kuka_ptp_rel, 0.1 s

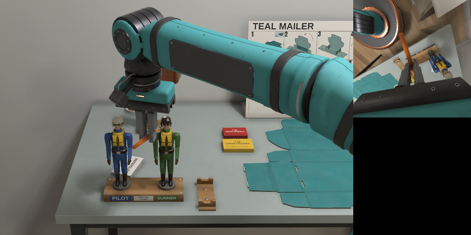R joints -4 -24 114 -5 87 61, 421 8 219, 5 -8 -100, 84 54 0, 10. Base. Camera -282 534 718, 67 -58 -46, -65 -76 0

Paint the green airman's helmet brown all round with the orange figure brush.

PTP_REL {A1 2.03, A2 -1.13, A3 0.69, A4 0.50, A5 -0.06, A6 -7.59}
GRIP(0.0)
